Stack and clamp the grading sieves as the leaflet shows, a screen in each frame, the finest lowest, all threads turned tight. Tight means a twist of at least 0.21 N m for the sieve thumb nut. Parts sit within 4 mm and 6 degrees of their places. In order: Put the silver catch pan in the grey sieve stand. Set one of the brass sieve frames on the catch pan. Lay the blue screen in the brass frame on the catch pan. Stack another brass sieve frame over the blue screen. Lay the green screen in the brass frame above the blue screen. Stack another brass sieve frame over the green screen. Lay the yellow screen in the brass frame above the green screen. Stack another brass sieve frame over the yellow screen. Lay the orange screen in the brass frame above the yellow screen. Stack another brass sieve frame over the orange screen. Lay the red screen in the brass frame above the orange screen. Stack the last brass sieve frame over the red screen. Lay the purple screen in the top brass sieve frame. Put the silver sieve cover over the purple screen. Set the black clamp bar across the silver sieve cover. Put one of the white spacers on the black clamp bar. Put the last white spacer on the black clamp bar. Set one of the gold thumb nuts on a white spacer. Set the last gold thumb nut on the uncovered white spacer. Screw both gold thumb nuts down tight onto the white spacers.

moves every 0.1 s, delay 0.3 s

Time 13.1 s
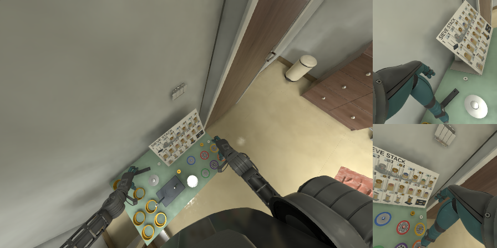C569 R543688280500600500475500597096t515488623i524605624m506606625r490540567e606624185 L419714238500600500510500400096t515512623i524395624m506394625r490460567e386606155 E485569

hold
hold
hold
hold
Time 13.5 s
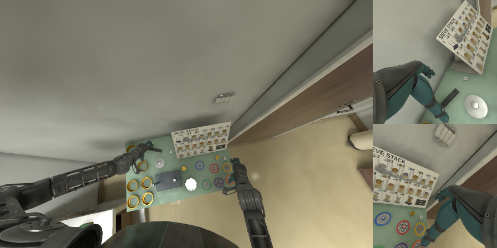C568 R566687253500600500528500596096t515488623i524605624m506606625r490540567e572623140 L438713281500600500458500409096t515512623i524395624m506394625r490460567e366605225 E512569

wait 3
R499500500
R496503501500500501500
R489508503500500502500e501503504
R480514506499500504500e503507508
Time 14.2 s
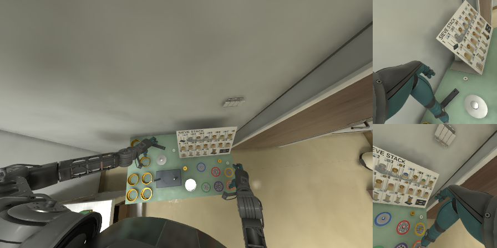C569 R564687246500600500538500592096t515488623i524605624m506606625r490540567e556623133 L439713288500600500448500415096t515512623i524395624m506394625r490460567e362605241 E514569

R472519507499499505500e504510511
R464523508499499506500e505513514
R456526508499498506500e506515516
R449529508498497506500e507516520
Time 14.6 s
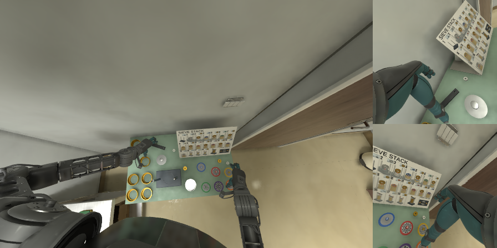C569 R558691248496600499538502592096t515488623i524605624m506606625r490540567e557625136 L439713288500600500448500415096t515512623i524395624m506394625r490460567e362605241 E514569

R444531505498496506500e508517523
R440532501498495505500e509517525
R439533496498493504500e510517527
R441534491498492502500e510516529
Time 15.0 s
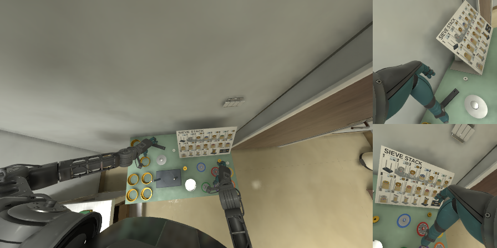C569 R539701251488599497534507594096t515488623i524605624m506606625r490540567e559632143 L439712288500600500448500415096t515512623i524395624m506394625r490460567e362605241 E514569

R446535486498491501500e511515530
R453535481499491499500e512513530
R462535478500490497500e512511530
R471535476501490496500e512510529
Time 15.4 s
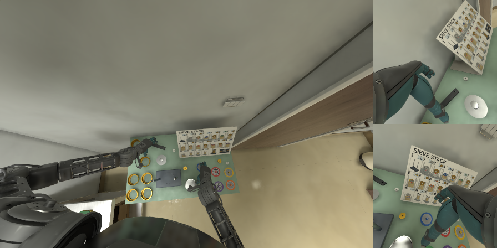C569 R514715249485599493525510596096t515488623i524605624m506606625r490540567e563638155 L439713288500600500448500415096t515512623i524395624m506394625r490460567e362605241 E514569

R481535475502490495500e513508528
R491534476503490494500e513506527
R500531478503490494500e512504524
R506529481503491494500e511503522
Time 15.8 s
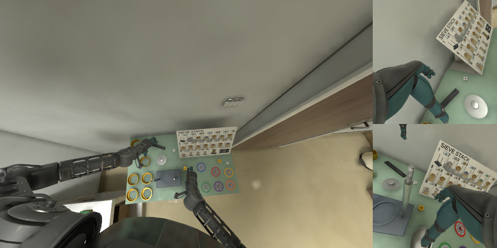C569 R500730240491599492512509599096t515488623i524605624m506606625r490540567e568643167 L439713288500600500448500415096t515512623i524395624m506394625r490460567e362605241 E514569

R510525484503492495500e509502519
R511521488503493495500e508502516
R511516491502495496500e506501512
R509512494502496497500e504501509
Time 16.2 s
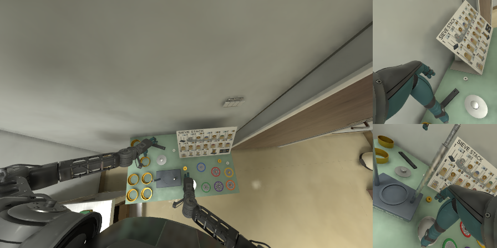C569 R501741232500600496500504600096t515488623i524605624m506606625r490540567e571644174 L439713288500600500448500415096t515512623i524395624m506394625r490460567e362605241 E514569

R506507497e503500505
R503503499
hold
hold
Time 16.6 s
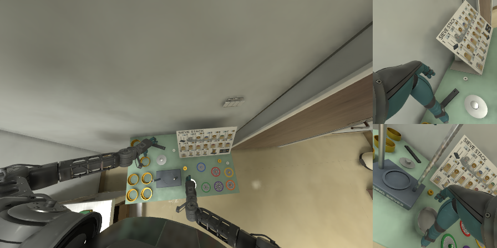C569 R506749228507600501492500600096t515488623i524605624m506606625r490540567e574644180 L439713288500600500448500415096t515512623i524395624m506394625r490460567e362605241 E514569

hold
R502507501t500502500i500496501m500499500 L493506495500498500500
R504514502t500508502i500493502m500496500r500500498 L485512490500495500500t500496501i500504501m500504500
R504520502t500503501i500496501m500498500r500500499 L474521484500493501500t500495502i500506502m500503501r500500499
R503521501t500510503i500493501m500493501r500500498 L467526482501492502500t500497501i500503501m500504500
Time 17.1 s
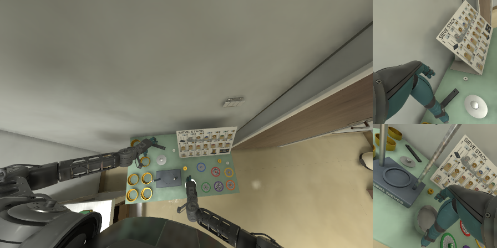C569 R506749228507600500492500600096t515488623i524605624m506606625r490540567e574645180 L439713288500600500448500415096t515512623i524395624m506394625r490460567e362605240 E514569

R501519500t500511500i500491499m500490500r500500501 L460529482501493502500
R501515500i500490500m500489500 L457530485501495502500
R500509500i500504499m500490499 L455531491
Rt500498500i500500501m501500500 L455531497501500502500e504509484
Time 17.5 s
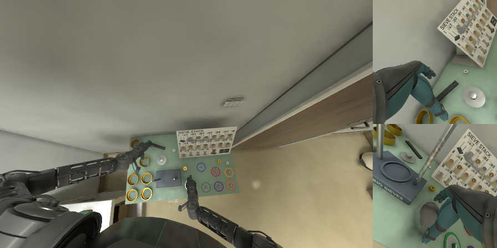C569 R508757229507600500492500600089t515495625i524597626m506601626r490540565e569646182 L428721281498600501457500410095t515508624i524399626m506398626r490460566e361606232 E514569

Rt500507502i500495501m500498500r500500498 L459530507501504502500e508514487
R500500500t501516502i499489501m500494500r500500497 L464528518501508501500e515523482
Rt501517501i499490500m500492500 L471524524501509501500e526534470
Rt501517500i499490500m500491500r500500497 L476520522500508502500e536540465
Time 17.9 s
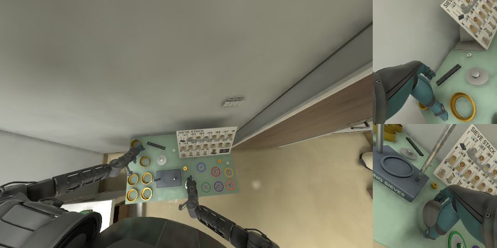C569 R508760229507600500492500600079t515501624i524596626m506593625r490540566e567646182 L412732278496600501459500409095t515508624i524399626m506399625r490460566e362609227 E514569

Rr500500497 L479517520500508502500e538538477
Rt500517500m500491499 L481515525501507501500e533532500
Rr500500497 L482513535501506500500e527526522
L486510538501504500500
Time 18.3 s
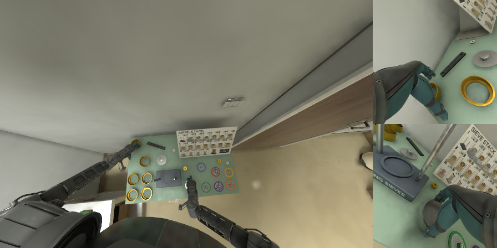C569 R508760229507600500492500600075t515502625i524592626m506593625r490540562e567646183 L399743287495600502448500414095t515509624i524399626m506399625r490460566e376625214 E514569

Rr500501497 L492505533501501501500
L497501520
L499499509
Rr500501498
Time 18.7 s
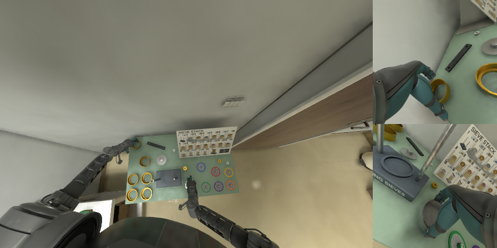C569 R508760229507600500492500600075t515502625i524591626m506592625r490540559e567646183 L392749301495600504442500419095t515509624i524399626m506399625r490460566e385633224 E514569

L500500500
hold
hold
hold
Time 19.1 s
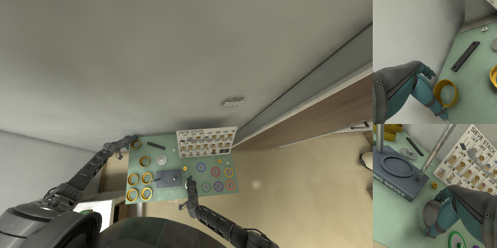C569 R508760229507600500492500600075t515502625i524591626m506592625r490542556e567646183 L392749304494600504442500418095t515509624i524399626m506399625r490460566e385633226 E514569

R500496500
R500487500
R497479496
R490474489500499500500e512496491
R479474480500498500500e504498489
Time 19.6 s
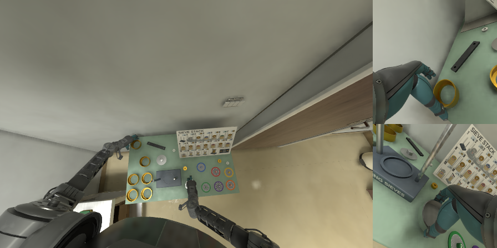C569 R508758229507600500491500600075t515502625i524591626m506592625r490542556e569646182 L392749304494600504442500418095t515509624i524399626m506399625r490460566e385633226 E514569

R468477475500497500500e493500488
R458483473500497500500e480503489
R451489477500497500500
R448493487500497500500
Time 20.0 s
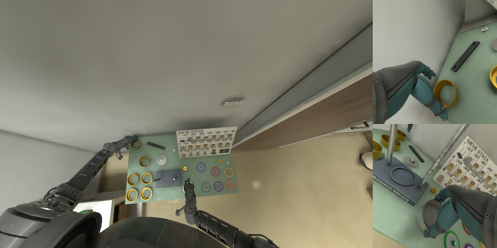C569 R501748222507600501489500599075t515502625i524591626m506592625r490542556e571645177 L392749304494600504442500418095t515509624i524399626m506399625r490460566e385633226 E514569

R448496500
R451497515
R456498529
R467498539500502500500
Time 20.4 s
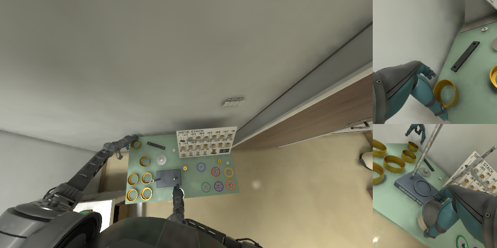C569 R480745216507600501486500599075t515502625i524591626m506592625r490542556e556647176 L392749304494600504442500418095t515509624i524399626m506399625r490460566e385633226 E514569

R480499545500504500500e473500527
R491500541499504500500e484500527
R497500532500503500500e493500525
R500499519e499500518
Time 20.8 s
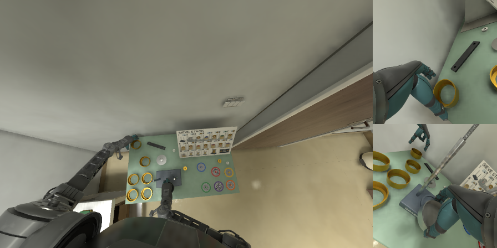C569 R466744230507600501488500599075t515502625i524591626m506592625r490542556e541647184 L392748304494600504442500418095t515509624i524399626m506399625r490460566e385633226 E514569

R501499509e501500510
hold
hold
hold
